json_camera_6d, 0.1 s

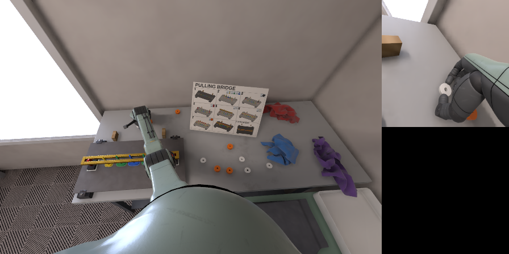R -341 -6 1047, 0 60 80, -55 -67 50, 15, tips 22 31 129, 23 79 130, 8 52 90, -13 49 80. Base. Head 10 53. Camera 828, 0 -61 -80
{"arm": {"position": [-0.341, -0.006, 1.047], "rotation": [-0.832, 0.442, -0.335, -0.554, -0.666, 0.499], "gripper": 0.015, "thumb": [0.022, 0.031, 0.129], "index": [0.023, 0.079, 0.130], "middle": [0.008, 0.052, 0.090], "ring": [-0.013, 0.049, 0.080]}, "base": [0.000, 0.000, 0.000], "head": [0.174, 0.921]}

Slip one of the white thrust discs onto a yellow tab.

{"arm": {"position": [-0.340, -0.004, 1.048], "rotation": [-0.832, 0.442, -0.335, -0.555, -0.664, 0.502], "gripper": 0.011, "thumb": [0.023, 0.035, 0.128], "index": [0.024, 0.076, 0.129], "middle": [0.008, 0.052, 0.086], "ring": [-0.013, 0.049, 0.076]}, "base": [0.000, 0.000, 0.000], "head": [0.172, 0.921]}
